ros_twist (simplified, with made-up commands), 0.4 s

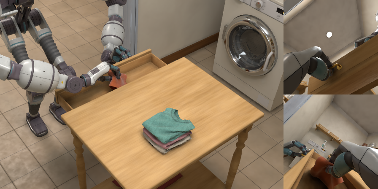R 669 121 788, 8 73 -68, 6 68 73, 3, tips 26 42 154, 29 68 155, 8 65 154. L 538 300 724, 100 1 0, 0 1 -100, 0, tips 20 -57 151, 30 -66 153, 5 -60 152. Base. Camera 1979 -774 2073, -58 47 -66, 61 79 3

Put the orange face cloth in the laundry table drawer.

right_twist: {linear: {x: -0.001, y: -0.023, z: -0.011}, angular: {x: -0.04, y: 0.01, z: 0.00}}
right_gripper: {position: 0.000}
right_thumb: {thumb_x: 0.000, thumb_y: 0.000, thumb_z: 0.000}
right_index: {index_x: 0.000, index_y: 0.000, index_z: 0.000}
right_middle: {middle_x: 0.000, middle_y: 0.000, middle_z: 0.000}
left_twist: {linear: {x: 0.000, y: 0.000, z: 0.000}, angular: {x: 0.00, y: 0.00, z: 0.00}}
left_gripper: {position: 0.000}
left_thumb: {thumb_x: 0.000, thumb_y: 0.000, thumb_z: 0.000}
left_index: {index_x: 0.000, index_y: 0.000, index_z: 0.000}
left_middle: {middle_x: 0.000, middle_y: 0.000, middle_z: 0.000}
cmd_vel: {linear: {x: 0.000, y: 0.000}, angular: {z: 0.000}}
